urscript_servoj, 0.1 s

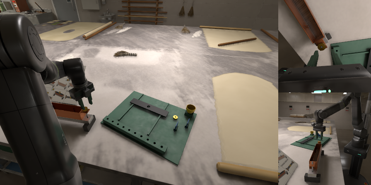R joints 27 32 83 0 65 145, 469 -282 173, 0 0 -100, 13 -99 0, 40. Torso joints 482. Base. Camera -110 -65 677, 53 -59 -61, -74 -67 0
servoj([0.4743, 0.5584, 1.4437, 0.0034, 1.1401, 2.5372])
rq_move(162)
set_torso([0.482])
set_base([0.000, 0.000, 0.0000])

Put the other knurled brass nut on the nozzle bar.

servoj([0.5697, 0.5525, 1.4562, 0.0025, 1.1357, 2.2793])
